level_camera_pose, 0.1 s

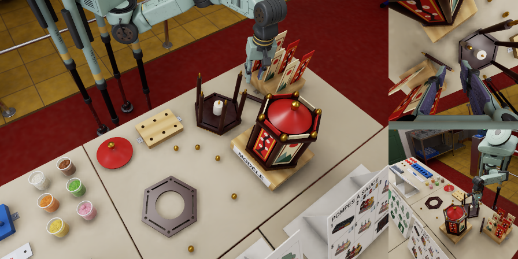R 225 676 678, 3 100 0, -100 3 -8, 32. Base. Camera 902, 1 84 55, 100 -2 0
R556669420503600500400503492032 B500500500

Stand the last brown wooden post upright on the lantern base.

R558671423503600501403504475032
